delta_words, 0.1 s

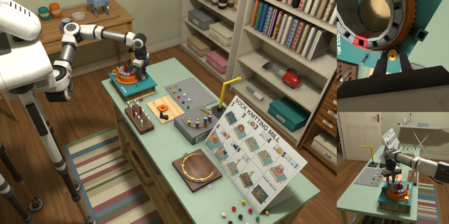R -157 980 1342, 0 100 0, 44 0 90, 29. Base. Camera 1083, 0 69 72, 100 0 0

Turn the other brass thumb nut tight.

R right 0 close 14
